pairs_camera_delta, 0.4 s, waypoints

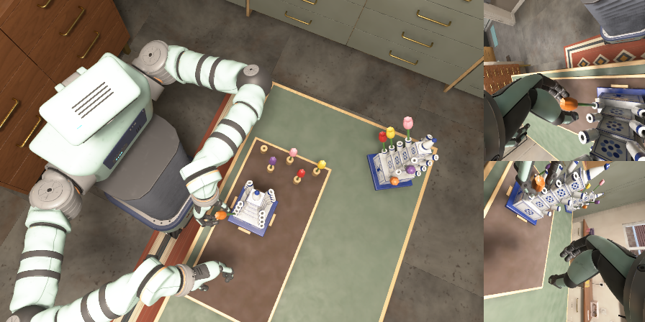R -64 292 849, 20 61 77, 88 -46 14, 41, tips 12 12 105, 18 66 106, 3 66 105. L -57 141 926, 61 35 71, 73 -59 -33, 32, tips 12 -17 105, 18 -62 105, 3 -62 106. Base. Camera 1102, 0 -29 -96

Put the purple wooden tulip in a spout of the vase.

R: position x=+0 y=+0 z=+0 grip=+1 thumb thumb_x=+0 thumb_y=+0 thumb_z=+0 index index_x=+0 index_y=+0 index_z=+0 middle middle_x=+0 middle_y=+0 middle_z=+0 | L: position x=-11 y=-9 z=-24 rotation rx=-0.5 ry=-0.6 rz=-0.3 grip=+1 thumb thumb_x=+0 thumb_y=+0 thumb_z=+0 index index_x=+0 index_y=-1 index_z=+0 middle middle_x=+0 middle_y=+0 middle_z=+0 | base forward=+0 left=+0 turn_left=+0.0
